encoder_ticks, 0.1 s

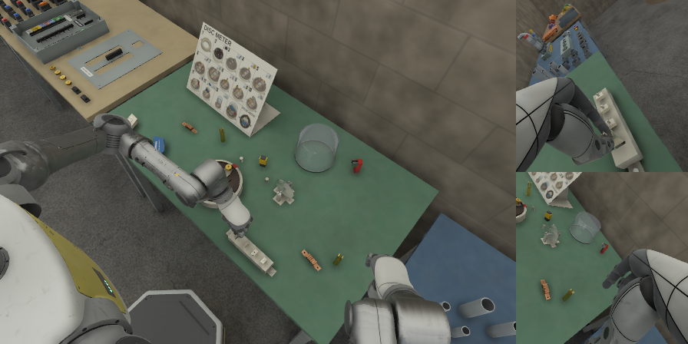R joints 33 106 -41 126 94 -37 7, 525 -439 312, 0 0 -100, 87 50 0, 54, tips 11 2 134, 16 99 135, 7 47 80, -11 43 71. L joints 48 32 -71 116 55 -56 -2, 468 -61 83, 0 0 -100, -2 100 0, 0, tips 17 -39 134, 18 -62 135, 7 -48 68, -11 -47 60. Torso joints 871. Base. Camera 229 -372 1044, 39 36 -84, 68 -73 1
2418,3251,1580,3483,3114,1630,2129,54,11,2,134,16,99,135,7,47,80,-11,43,71,2589,2411,1236,3363,2675,1409,2027,0,17,-39,134,18,-62,135,7,-48,68,-11,-47,60,871,0,0,2048

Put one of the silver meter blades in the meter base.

2418,3251,1580,3484,3113,1629,2131,55,11,2,134,16,99,135,7,47,80,-11,43,70,2593,2435,1244,3367,2700,1417,2007,0,18,-51,130,19,-51,131,7,-48,68,-11,-46,60,871,0,0,2048
